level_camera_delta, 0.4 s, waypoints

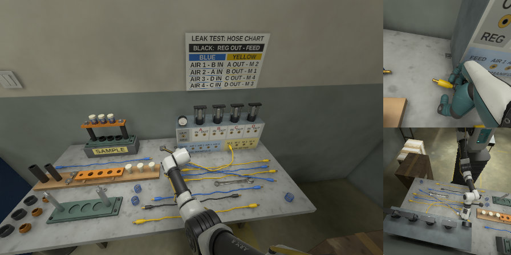R -107 652 594, -38 92 12, 23 -3 97, 18, tips 17 24 107, 17 70 106, 6 44 74, -10 40 66, -22 39 59. Base. Head -22 33. Camera 1499, 0 56 83, 100 -1 0

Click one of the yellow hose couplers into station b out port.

R498510500496498500496t500505500i500502502m500500499r500500500l500500500
